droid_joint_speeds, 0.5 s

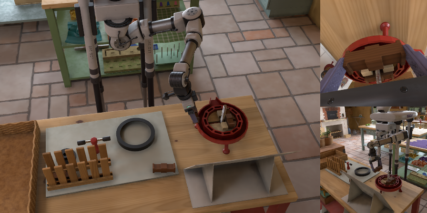R joints -87 106 93 117 93 90 61, 621 281 173, -1 33 -94, -100 1 1, 99. Torso joints 677. Base. Camera 1698 -50 1439, -66 11 -74, 16 99 0

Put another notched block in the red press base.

[-0.06, -0.11, 0.16, -0.42, 0.14, -0.17, 0.43, 0.19, 0.000, 0.000, 0.000, 0.000]
